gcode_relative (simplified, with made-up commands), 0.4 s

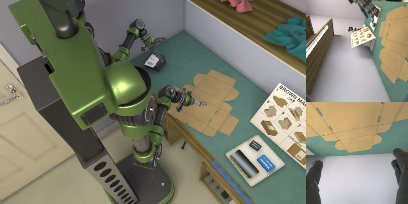R 511 -35 970, 67 22 -71, -25 97 6, 126, tips 0 -75 146, 12 74 147, -12 74 147. L 546 287 1072, 24 -96 -14, -3 14 -99, 126, tips 0 102 128, 12 -101 129, -12 -101 129. Base. Camera -48 -636 2121, 25 52 -82, 82 -57 -11

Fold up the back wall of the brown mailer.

T1 G91 G1 X-0.4 Y-0.3 Z-37.1
T2 G91 G1 X-0.3 Y-0.4 Z-37.1
